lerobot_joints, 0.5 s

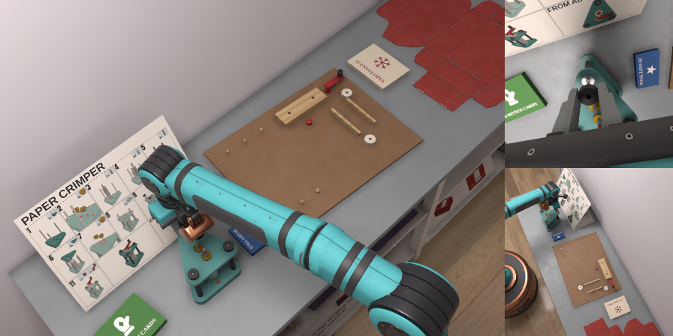R joints -34 5 93 0 82 -165, 595 365 168, 0 -1 -100, 34 -94 0, 25. Camera -152 376 1403, 55 -14 -82, -34 -94 -7
{"j1.pos": -34.4, "j2.pos": 4.9, "j3.pos": 93.3, "j4.pos": -0.2, "j5.pos": 81.9, "j6.pos": -165.2, "grip.pos": 22}

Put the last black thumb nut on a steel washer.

{"j1.pos": -34.4, "j2.pos": 4.9, "j3.pos": 94.8, "j4.pos": -0.2, "j5.pos": 80.4, "j6.pos": -165.2, "grip.pos": 20}
